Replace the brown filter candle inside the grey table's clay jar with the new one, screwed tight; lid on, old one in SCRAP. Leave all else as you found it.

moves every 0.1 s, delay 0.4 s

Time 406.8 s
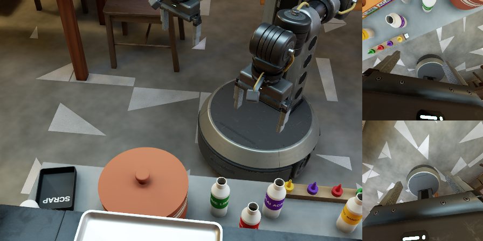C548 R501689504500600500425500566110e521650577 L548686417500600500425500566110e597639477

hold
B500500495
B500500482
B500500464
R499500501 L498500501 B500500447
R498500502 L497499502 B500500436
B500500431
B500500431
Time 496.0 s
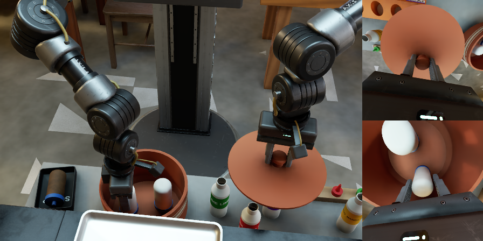C548 R467725385500600500513500401052e430624423 L554686383500600500402500522033e600593415

R499500501499441500500e497501500
R499499500500440500500e500500500
R500500501500439500500e500501500
R500499500500440500500e500501500
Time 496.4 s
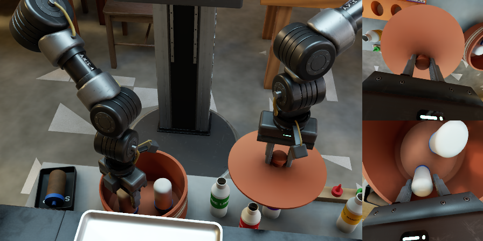C548 R467725385500600500582500443052e432619422 L554686383500600500402500522033e600593415

R500499501499441500500e500499499
R500499501499440500500e499499500
R500499500499440500500e499500500
R500500501500440500500e501502499
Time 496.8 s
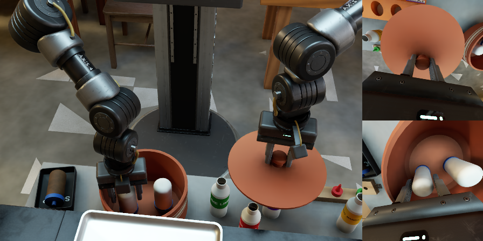C548 R467725385500600500597500522052e432619422 L554686383500600500402500522033e600593415

R500499501500439500500e501500499
R500499501500439501500e501502500
R499499500500440500500
R500500501500440500500
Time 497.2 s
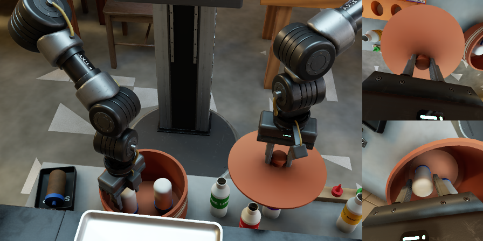C548 R467725385500600499550500587052e432619422 L554686383500600500402500522033e600593415

R499499500499443500500
R500500501500464500500
R499499501500485500500
hold
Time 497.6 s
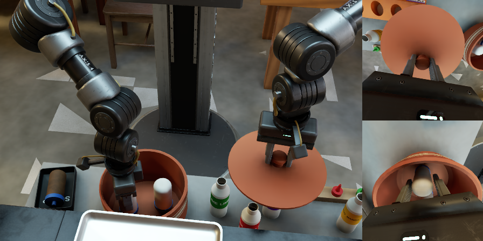C548 R467725385500600500468500595052e432619422 L554686383500600500402500522033e600593415

R499499501500500500460
R500499500500501500460
R500499500500500500460
R500499501500500500490
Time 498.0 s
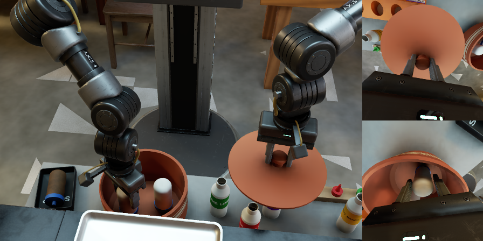C548 R467725385500600500431500573052e435615422 L554686383500600500402500522033e600593415

R500499501500504500490
R500499501500523500490
R500499501500545500500
R500499501500557500500
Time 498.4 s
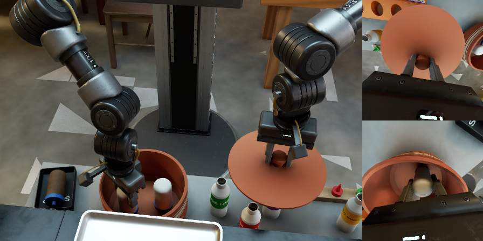C548 R467725385500600500431500573043e434615422 L554686383500600500402500522033e600593415

R500499501500560500500
R500499501500560500500
R500499501500560500500
R500499500500560499500
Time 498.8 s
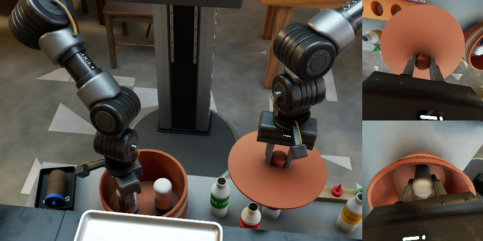C548 R467725385500600500465500594043e433617422 L554686383500600500402500522033e600593415

R500499500500560499500
R500499500500560499500
R500499500500559499500
R500499500500561499500
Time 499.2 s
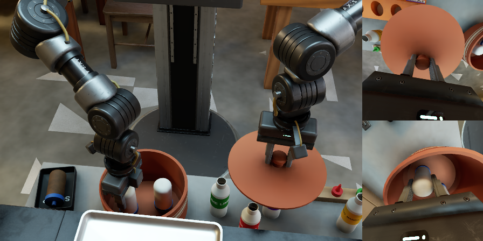C548 R467725385500600500546500589043e430623423 L554686383500600500402500522033e600593415

R500499500500560499500
R500499500500560499500
R500499500500559499500e498507502
R500499500499560499500e498501500
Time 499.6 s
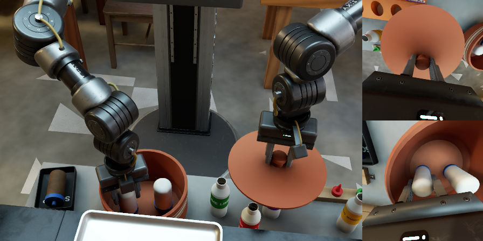C548 R467725385500600500597500526043e428630424 L554686383500600500402500522033e600593415

R500499500499560499500
R500499500499561499500e497500500
R500499500499560499500e498498499
R500499500499560499500
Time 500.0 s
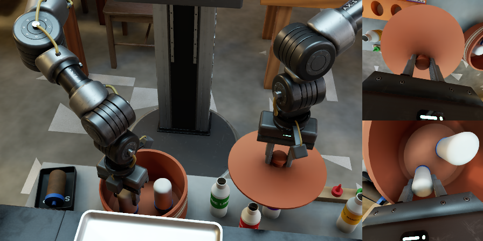C548 R467725385500600500584500446043e428634425 L554686383500600500402500522033e600593415

R500499500499560499500e498501500
R500499501499560500500e498498500
R500499501499560500500e498498500
R500499501499559500500e498500500
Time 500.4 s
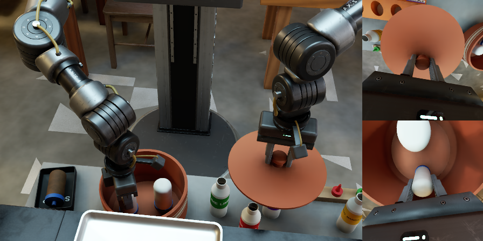C548 R467725385500600500517500401043e428634425 L554686383500600500402500522033e600593415

R500499501499560500500e499500500
R500499501499560500500e500502500
R500499501499560500500e499500500
R500499501499560500500
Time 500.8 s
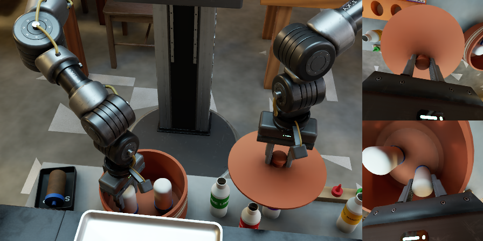C548 R467725385500600500438500422043e428634425 L554686383500600500402500522033e600593415

R500499501500556500500
R500499501500537500500e499504502
R500499501499516500500
hold
